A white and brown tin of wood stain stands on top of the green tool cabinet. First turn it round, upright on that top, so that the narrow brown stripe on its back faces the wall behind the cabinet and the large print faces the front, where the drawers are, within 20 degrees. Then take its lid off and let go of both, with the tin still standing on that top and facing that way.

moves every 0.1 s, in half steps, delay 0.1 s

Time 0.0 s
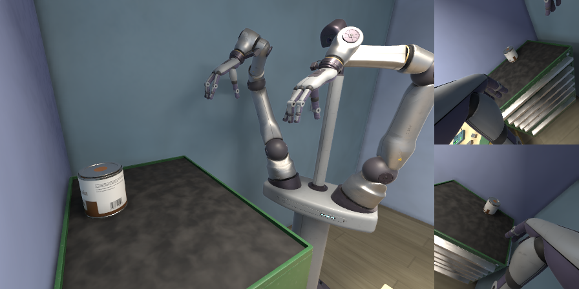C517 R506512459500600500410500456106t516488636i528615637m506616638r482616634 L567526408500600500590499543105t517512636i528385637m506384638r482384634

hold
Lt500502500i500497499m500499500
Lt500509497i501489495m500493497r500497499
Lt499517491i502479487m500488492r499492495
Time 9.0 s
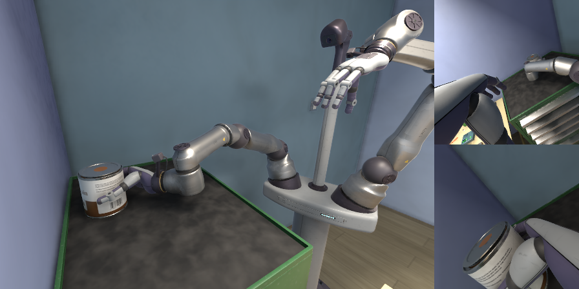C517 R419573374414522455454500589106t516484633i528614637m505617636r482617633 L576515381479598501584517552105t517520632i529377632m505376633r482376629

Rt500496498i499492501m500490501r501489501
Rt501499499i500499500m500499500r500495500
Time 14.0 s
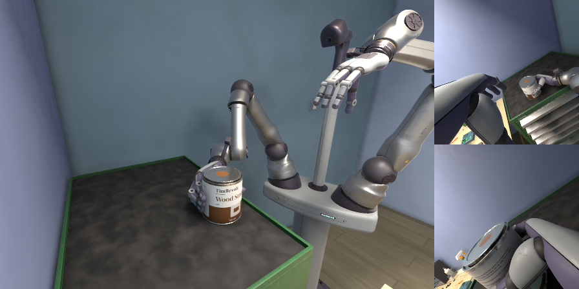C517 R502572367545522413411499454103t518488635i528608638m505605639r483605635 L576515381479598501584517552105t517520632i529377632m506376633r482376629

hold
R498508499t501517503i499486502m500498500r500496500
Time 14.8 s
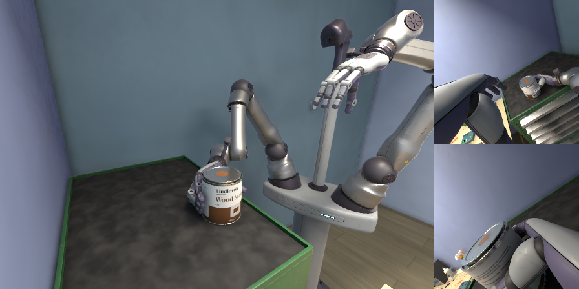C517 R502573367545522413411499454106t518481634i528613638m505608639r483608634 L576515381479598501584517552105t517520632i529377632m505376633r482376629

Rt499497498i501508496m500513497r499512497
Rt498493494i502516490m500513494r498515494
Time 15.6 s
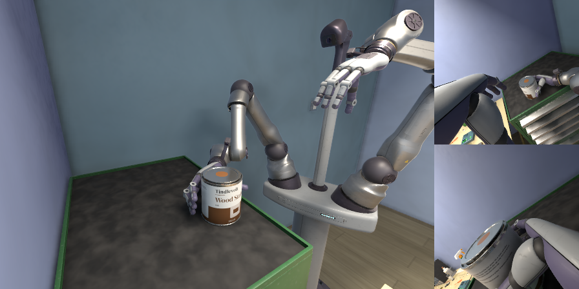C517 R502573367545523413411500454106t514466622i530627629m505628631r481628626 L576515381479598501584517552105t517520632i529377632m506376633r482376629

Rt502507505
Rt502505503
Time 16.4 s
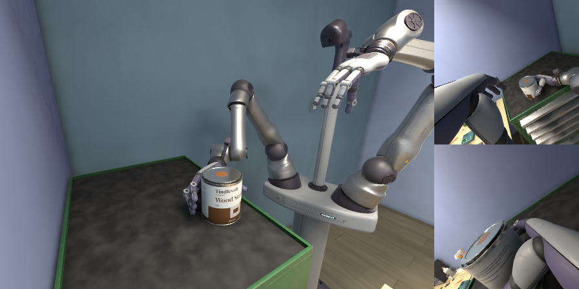C517 R502573367544523413411500455106t517476629i530627630m506628631r481628626 L576515381479598501584517552105t517520632i529377632m506376633r482376629

R504496500500524500500
R504498500500532500500
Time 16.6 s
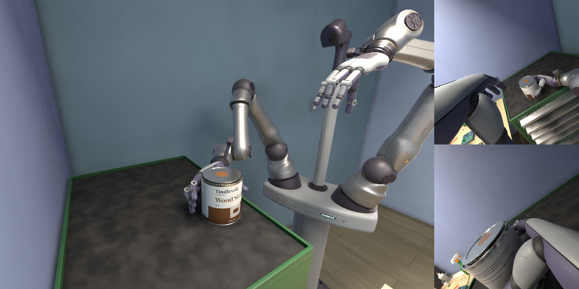C517 R502573367538523410408500461106t517476629i530627630m506628631r481628626 L576515381479598501584517552105t517520632i529377632m506376633r482376629

R506498501500536500500
R506500501500538500500
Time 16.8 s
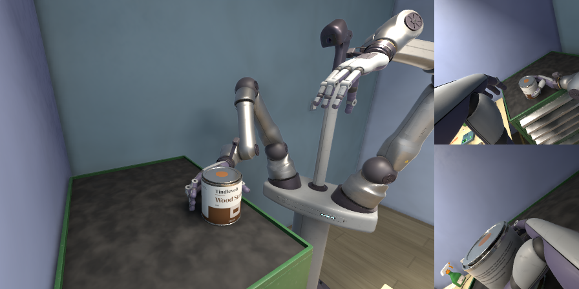C517 R502573367526523406404500473106t516476629i530627630m506628631r481628626 L576515381479598501584517552105t517520632i529377632m506376633r482376629

R504500500500540500500
R505500498500540500500
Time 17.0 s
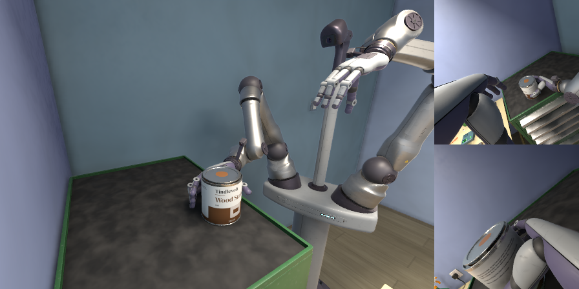C517 R502573367513523403401500487106t516476629i530627630m505628631r481628626 L576515381479598501584517552105t517520632i529377632m506376633r482376629

R505500498500538500500
R505500498500538500500
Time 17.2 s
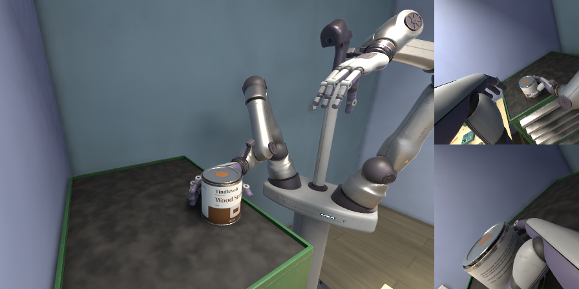C517 R502572367498523403400500502106t516476628i530627630m505628631r481628626 L576515381479598501584517552105t517520632i529377632m505376633r482376629

R505500498500540500500
R505500498500540500500
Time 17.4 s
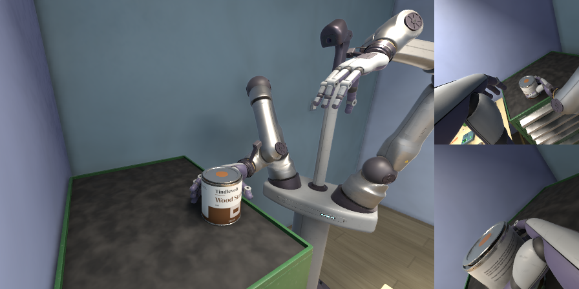C517 R502573367484523404401500516106t516476628i530627630m506628631r481628626 L576515381479598501584517552105t517520632i529377632m505376633r482376629

R504500497498538499500
R505500496498538499500t500502501i500496502m500496502r500497502
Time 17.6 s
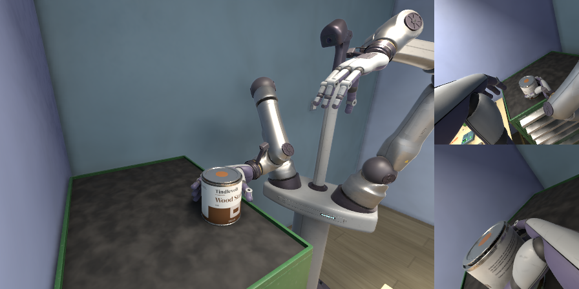C517 R502573368470523407405500531106t516476628i530627630m506628631r481628626 L576515381479598501584517552105t517520632i529377632m505376633r482376629

R505500496500538500500t500504503i499495504m500494504r500496503
R504500497500538500500t500504503r500496503
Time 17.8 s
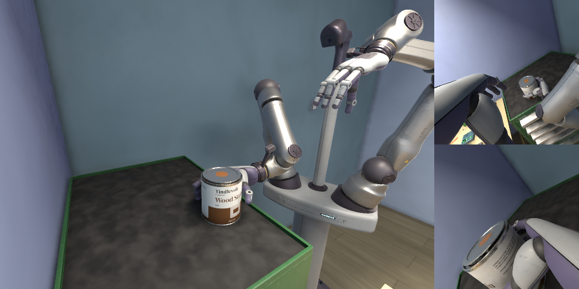C517 R502573367457523413410500544106t516477629i530625631m506626632r481626627 L576515381479598501584517552105t517520632i529377632m506376633r482376629

R504500497500538500500i499495503m500495503r500496503
R506500496500536500500t500503501i499495502m500496502r500495503
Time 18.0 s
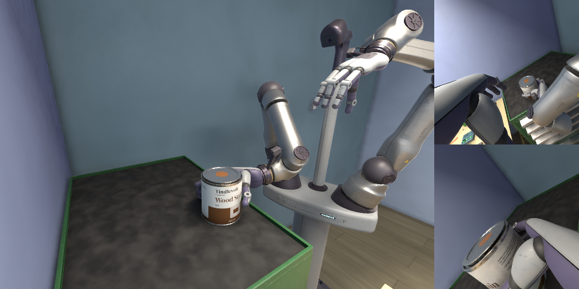C517 R502573368445523420418500557106t516479631i529622634m505622634r482624629 L576515381479598501584517552105t517520632i529377632m506376633r482376629

R504502497500530500500t500503501
R501502498499520502500t500504502
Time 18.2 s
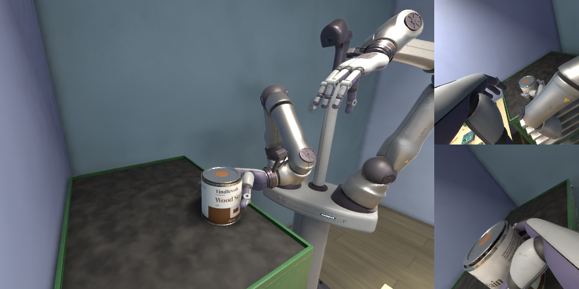C517 R502573368435523428426500567106t516481632i529619635m506620636r482621631 L576515381479598501584517552105t517520632i529377632m505376633r482376629

R501500498499510502500t500502501
R500498500500504500500t500509503i500495502m500497501
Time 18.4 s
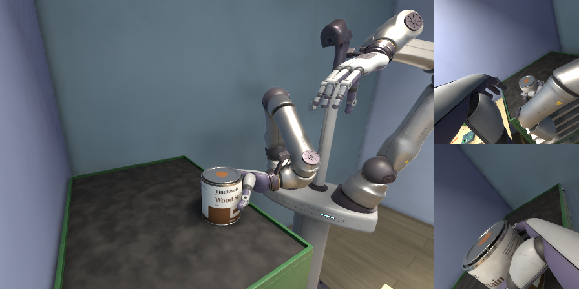C517 R502573368430522432430500572106t516483633i529618635m506619636r482619632 L576515381479598501584517552105t517520632i529377632m506376633r482376629

Rt500501500i500501500m500499500
Rt500506502i500498501m500498501
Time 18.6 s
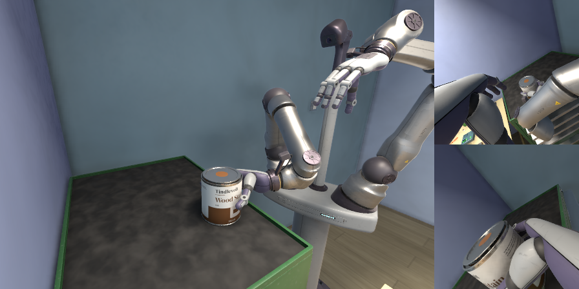C517 R502573368430523433431500572106t516487634i528615636m506618637r482619632 L576515381479598501584517552105t517520632i529377632m505376633r482376629

Rt500511503i500494502m500496501r501494502
Rt501521504i499488503m500493501
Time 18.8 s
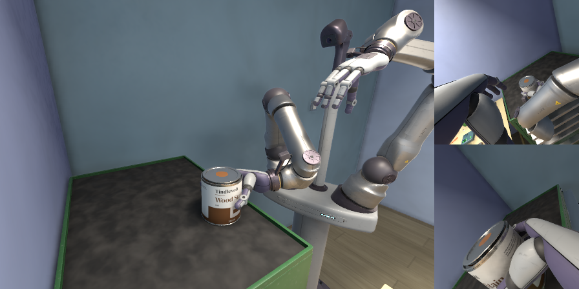C517 R502573368430523433431500572106t516489635i529616636m506617637r482619632 L576515381479598501584517552105t517520632i529377632m506376633r482376629

Rt501527503i499485503m500491501
Ri499486503
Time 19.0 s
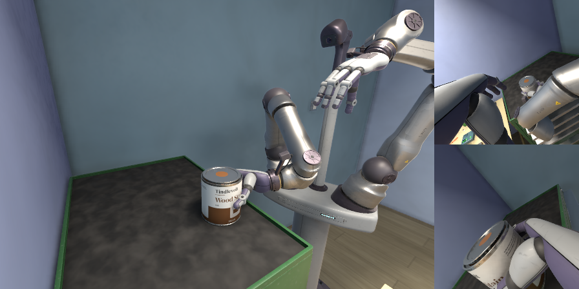C517 R502573368430523432431500572104t516493636i528614637m506612637r483614634 L576515381479598501584517552105t517520632i529377632m505376633r482376629

Rt501532504i498476504m500488500r501494500
Rt501531504r501491500
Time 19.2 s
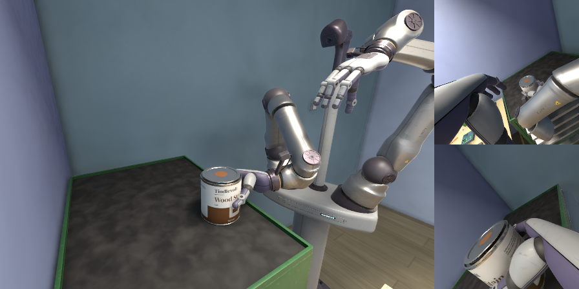C517 R502573368430523432431500572102t516494636i528614637m506611638r483613634 L576515381479598501584517552105t517520632i529377632m505376633r482376629

Ri498476504
Ri498477504r500496501
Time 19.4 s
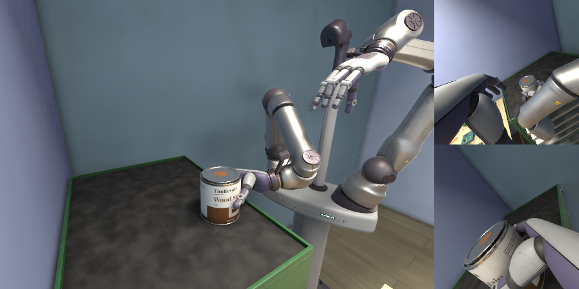C517 R502573368430523432431500572104t516492637i528614637m506610638r483610633 L576515381479598501584517552105t517520632i529377632m506376633r482376629

Ri498477504r500495501
hold
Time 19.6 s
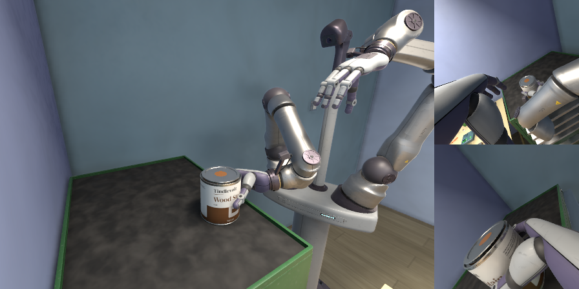C517 R502573368430523433431500572104t516492637i528614637m505610637r483610634 L576515381479598501584517552105t517520632i529377632m506376633r482376629

R499496497
R499492497
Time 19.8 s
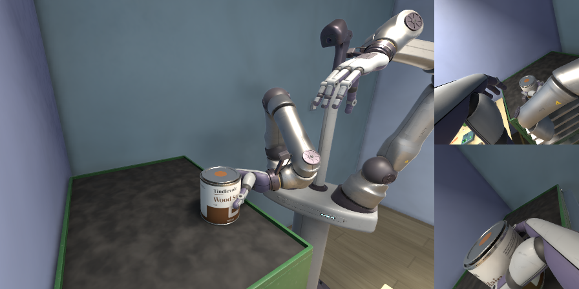C517 R502573368430523433431500572104t516492637i528614637m505610637r483610634 L576515381479598501584517552105t517520632i529377632m506376633r482376629

R501484498
R500478500500496500500
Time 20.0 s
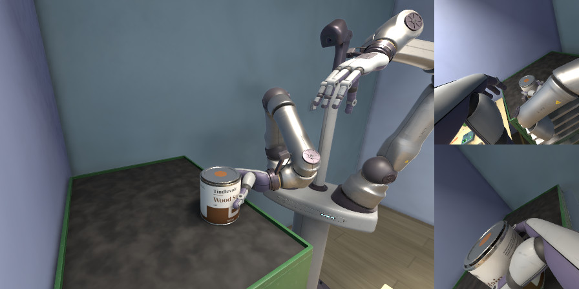C517 R502572368430523433431500572104t515491636i528613637m505610638r483610634 L576515381479598501584517552105t517520632i529377632m506376633r482376629

R499478502499486502500
R496484503499478502500t506533504i498478504r500495501
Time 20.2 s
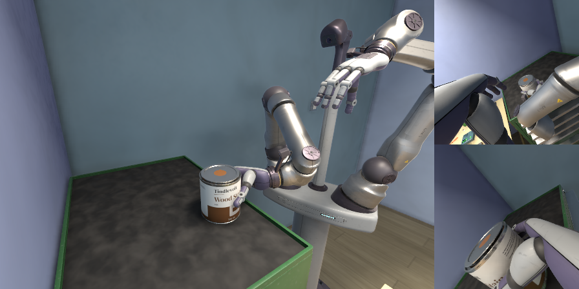C517 R502570367432523431429500570104t513491636i528613637m505610637r483610634 L576515381479598501584517552105t517520632i529377632m506376633r482376629

R496488503500470500500
R496490503500466500500t507533504r500495501
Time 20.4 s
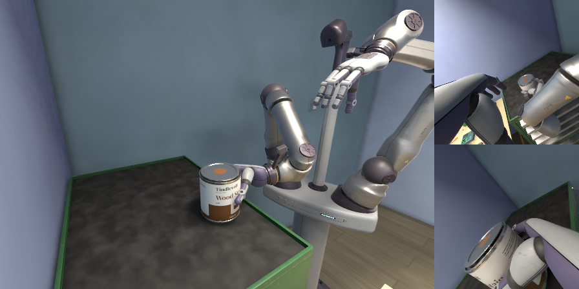C517 R502569367438522424423500563104t513491636i528613637m506610637r483610634 L576515381479598501584517552105t517520632i529377632m505376633r482376629

R495494504500464500500
R496498503500464500500t508533504r500495501
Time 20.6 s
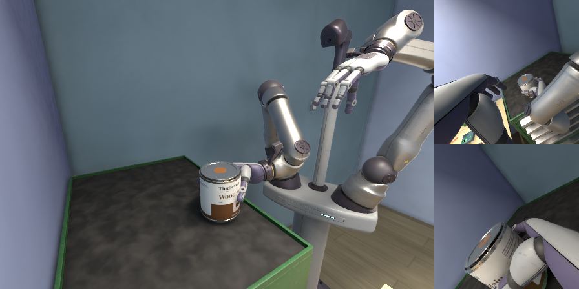C517 R502568367449522417415500552104t513491636i528613637m505610637r483610634 L576515381479598501584517552105t517520632i529377632m505376633r482376629

R496496503500462500500
R496496503500462500500
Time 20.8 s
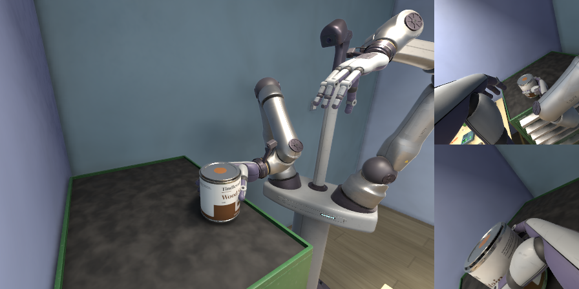C517 R502569367462522410408500539104t514491636i528613637m505610638r483610634 L576515381479598501584517552105t517520632i529377632m505376633r482376629

R494496504500464500500
R495496502502464501500
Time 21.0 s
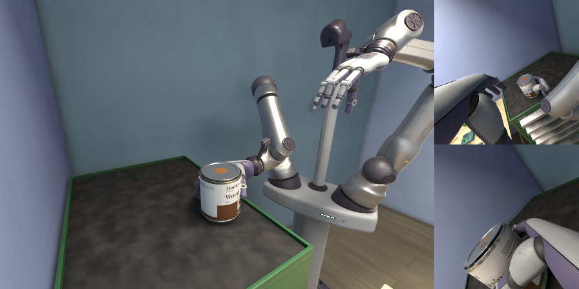C517 R502569367475522406403500526104t515491636i528613637m505610638r483610634 L576515381479598501584517552105t517520632i529377632m506376633r482376629

R495496502502464501500t507533504m499490501r499496501
R495496502500462500500
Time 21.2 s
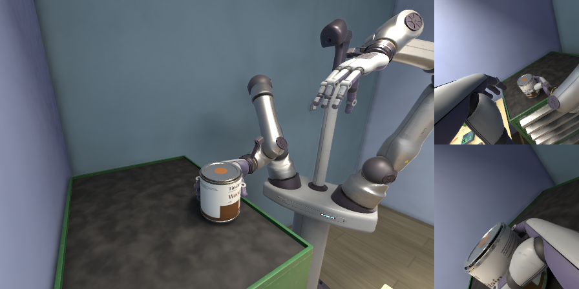C517 R502569367488523403401500512104t515491636i528613637m505609638r483610634 L576515381479598501584517552105t517520632i529377632m506376633r482376629

R495496502500462500500
R495496502500462500500m499490500r499497501 L496500500
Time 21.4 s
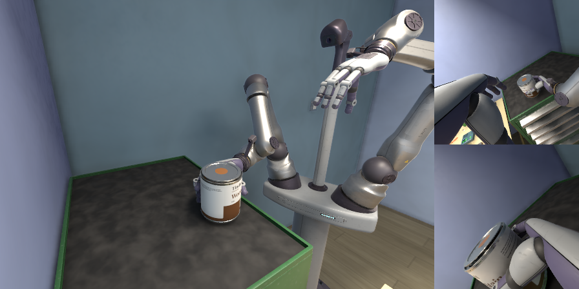C517 R502569367502523403400500498104t516491636i528613637m505609638r483610634 L576515381479598501584517552105t517520632i529377632m506376633r482376629

R493496501500464500500m499490500r499497500 L481500497500498500500
R493494501500464500500m499490500r499497500 L459498492501496498500
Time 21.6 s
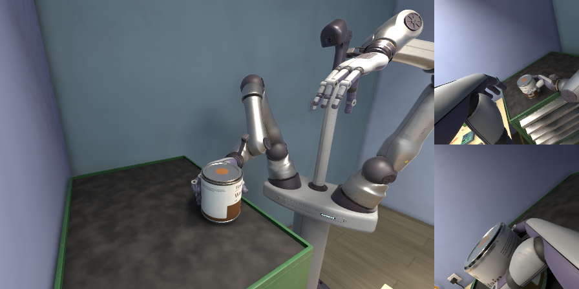C517 R502569367516523404401500483104t516491637i528613637m506609638r483610634 L575515381479598501584517552105t517520632i529377632m506376633r482376629

R493494501499462502500m499490500r499497500 L430498487502494496500
R493496501499464502500m499490500r499496501 L408502482502494496500
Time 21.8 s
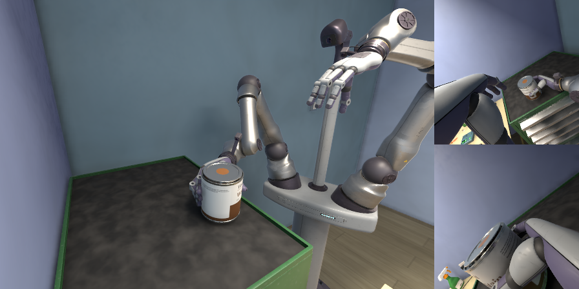C517 R502569367530523407405500470104t516491637i528613637m505609638r483610634 L569515380480598501583516554105t517520632i529377632m505376633r482376629

R494496499500464500500i498479503m499490500r499496501 L396510480500492496500
R495494497498464499500m499490500r499496501 L393516481500492496500
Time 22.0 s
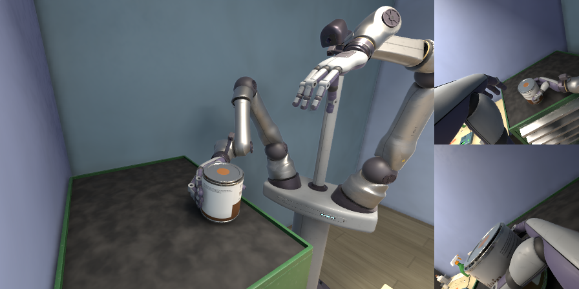C517 R502569367542523412410500457104t516491637i528613637m506609638r483609634 L559515378482598502582514556105t517520632i529377632m506376633r482376629

R493494496498464499500r499497501 L395524482501492498500
R495496497500464500500m499490500r499497500 L396532480501492498500
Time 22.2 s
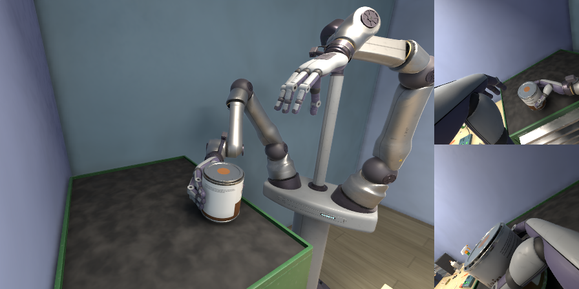C517 R502569367554523419417500445103t516491636i528612637m506609638r483609634 L547517376483599502580513558105t517520632i529377632m506376633r482376629

R494500499499468502500m499490500r499497500 L397540481501492498500
R496504500497476501500m499490500r499497500 L399548482501492498500
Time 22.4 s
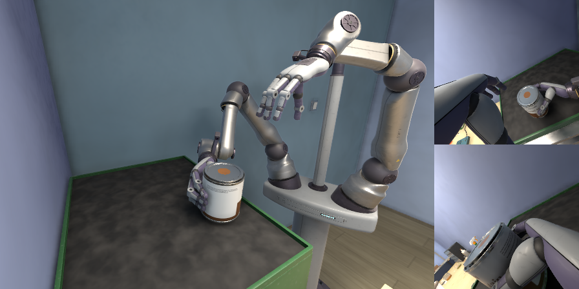C517 R502569367564523427425501434103t516491637i528612637m506609638r483609634 L536521374485599502579511561105t517520632i529377632m505376633r482376629

R498510499498486499500m499490500r499496501 L405554483501492498500
R498512499m499490500r499496501 L409560485499492497500
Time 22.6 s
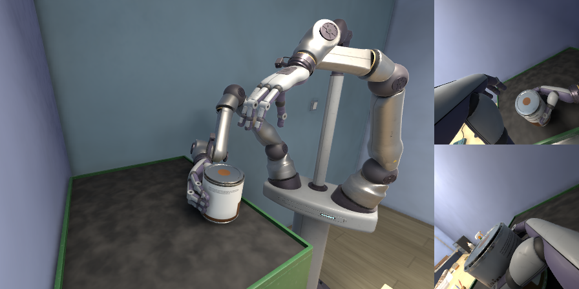C517 R502570367570523432430500429103t516491637i528612637m506609638r483609634 L525527372486599502577510563105t517520632i529377632m505376633r482376629

R498514499m499490500r499496501 L412566484499490497500
R501516498t504532504m499491500r499497500 L417568487501492498500
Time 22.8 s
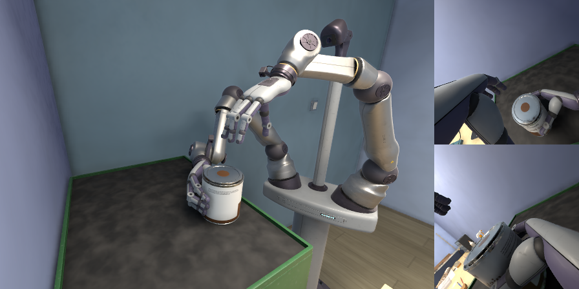C517 R502571367570522432431500428103t518491637i528612637m505609638r483609634 L515534370487599501575509566105t517520632i529377632m505376633r482376629

R503514499t502532504r499498500 L434560489501494498500
R501512498i499480504r499498500 L451550491501494498500
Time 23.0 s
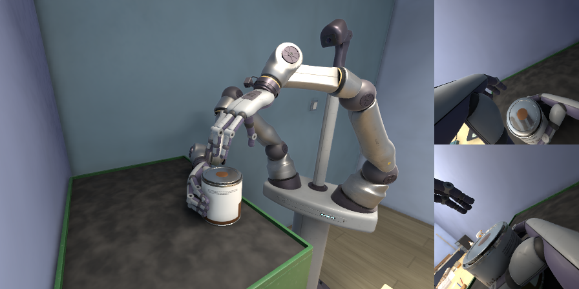C517 R502572367570522432431499428103t519491637i528612637m505609638r483609634 L507541369488599502573508568105t517520632i529377632m506376633r482376629

Rt500532504i499480504r499497501 L471530494
Ri499480504r499497501 L487514498
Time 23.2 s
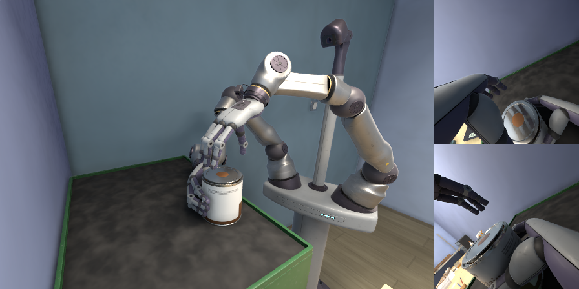C517 R502573367570522432431499428104t520491637i528613637m505609638r483609634 L503546368489599502572507569105t517520632i529377632m506376633r482376629

R501508498t498532503i499479503r499497500
Ri499479503r499499500 L498500499
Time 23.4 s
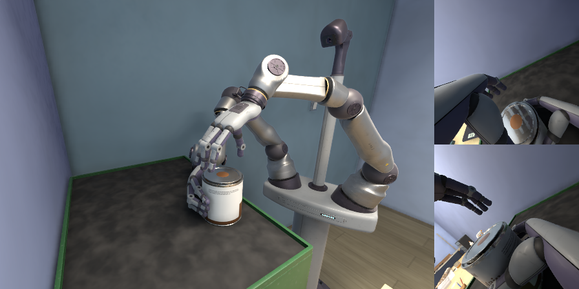C517 R502573367570522432431499428104t520490637i528613638m506608638r483608634 L502547368489599502572507570105t517520632i529377632m505376633r482376629

Rt497532503i499480503r499498500
Rt496532503i499481503r499497500
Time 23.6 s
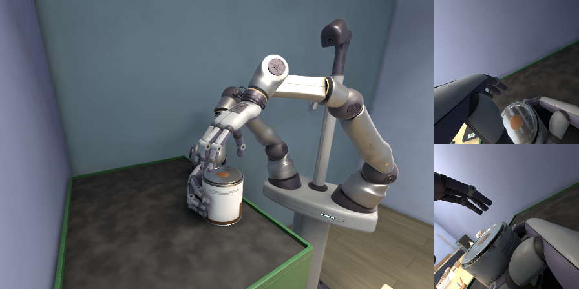C517 R502573367570522432431499428103t520491637i528611638m505608638r483608634 L502547368489599502572507569105t517520632i529377632m506376633r482376629

Ri499481503r499497500 L500502500t500499501i500502502m500502501r500502501
Rt495532503i500481503r499497501 L500506500t500496501i500501500m500502500
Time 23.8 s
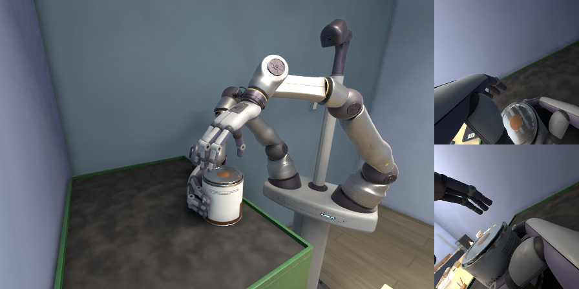C517 R502573367570522432431499428103t520491637i528612638m506608638r483608634 L502547368489599502572507569105t517520632i529377632m506376633r482376629

Ri500481503r499497501 L500514500t500491503i500504501m500503501
Rt495532503i500481503r499497501 L502526501t500499500i500501500m500501500
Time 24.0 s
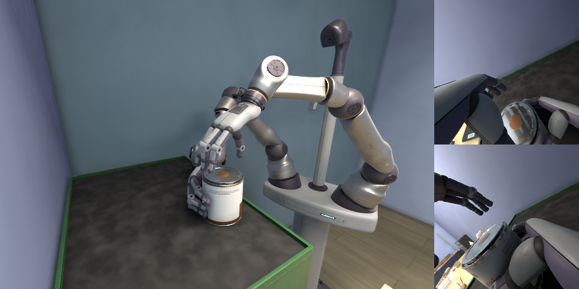C517 R502573367570522432431499428103t519491637i528612638m506608638r483608634 L502548368489599502572507569105t517517632i529379633m505378634r482378630

Rt494532503i500481503r499498500 L502532501
Ri500481503r499498500 L500532500t500504499m500499500
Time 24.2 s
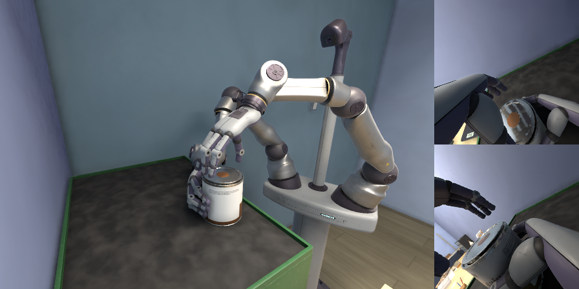C517 R502573367570522432431499428103t519491637i528612637m505608638r483608634 L502551368489599502572507569105t517515633i529380634m505379634r482378630

Ri500480503r499497500 L500532500
Rt494531503i500480503r499496501 L500530500
